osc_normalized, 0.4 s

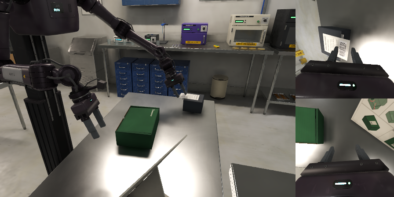R 431 -283 171, 37 0 -93, 25 -96 10, 70. L 646 306 85, 50 -2 -87, -87 4 -50, 42. Base. Camera 763 -754 544, -27 86 -42, 96 30 -1

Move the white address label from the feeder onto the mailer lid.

[0.000, 0.000, 0.000, 0.000, 0.000, 0.000, -0.27, 0.112, -0.004, 0.039, 0.000, 0.000, 0.000, 0.25, 0.000, 0.000, 0.000]
